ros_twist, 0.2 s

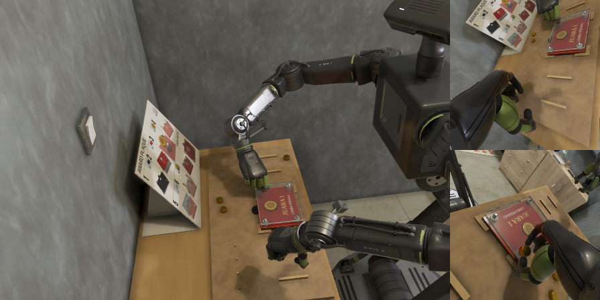R 484 -75 46, 1 1 -100, -37 93 0, 15, tips 16 26 107, 17 67 108, 6 45 63, -10 43 56, -22 42 50. L 450 295 130, 0 -1 -100, -69 73 -1, 21, tips 17 -21 107, 17 -72 108, 6 -44 74, -10 -40 67, -22 -39 60. Base. Camera 550 970 992, 2 -80 -59, -99 6 -11

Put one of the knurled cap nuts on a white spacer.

right_twist: {linear: {x: -0.002, y: 0.002, z: 0.007}, angular: {x: -0.01, y: -0.01, z: 2.00}}
right_gripper: {position: 0.018}
right_thumb: {thumb_x: 0.000, thumb_y: 0.000, thumb_z: 0.000}
right_index: {index_x: 0.002, index_y: 0.006, index_z: 0.000}
right_middle: {middle_x: 0.000, middle_y: -0.003, middle_z: 0.020}
right_ring: {ring_x: 0.000, ring_y: -0.006, ring_z: 0.022}
right_little: {little_x: 0.001, little_y: -0.007, little_z: 0.018}
left_twist: {linear: {x: 0.002, y: 0.000, z: -0.001}, angular: {x: 0.00, y: 0.00, z: 0.00}}
left_gripper: {position: 0.022}
left_thumb: {thumb_x: 0.000, thumb_y: 0.000, thumb_z: 0.000}
left_index: {index_x: 0.000, index_y: 0.000, index_z: 0.000}
left_middle: {middle_x: 0.000, middle_y: 0.000, middle_z: 0.000}
left_ring: {ring_x: 0.000, ring_y: 0.000, ring_z: 0.000}
left_little: {little_x: 0.000, little_y: 0.000, little_z: 0.000}
cmd_vel: {linear: {x: 0.000, y: 0.000}, angular: {z: 0.00}}
